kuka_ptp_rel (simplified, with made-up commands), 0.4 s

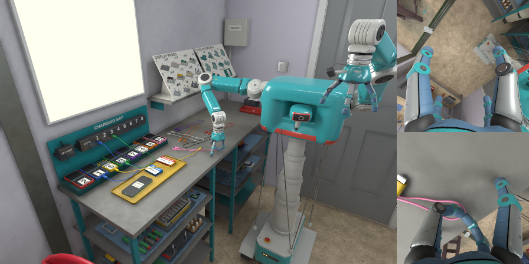R joints 45 93 -76 133 -110 61 146, 273 -397 13, 0 -1 -100, 0 100 -1, 0, tips 0 -5 112, 75 0 122, 0 7 112, -75 0 122. L joints 127 35 -104 29 -52 114 -70, 538 218 488, 0 -1 -100, 0 -100 1, 126, tips 0 73 123, 73 0 123, 0 -73 123, -73 0 123. Torso joints 511. Base. Camera 1412 236 741, -75 -51 -42, -56 83 -2

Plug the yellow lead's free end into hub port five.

R: PTP_REL {A1 2.56, A2 -7.50, A3 1.37, A4 -2.74, A5 0.09, A6 4.92, A7 3.65}
L: PTP_REL {A1 0.04, A2 0.10, A3 0.01, A4 0.20, A5 0.02, A6 -0.05, A7 0.09}
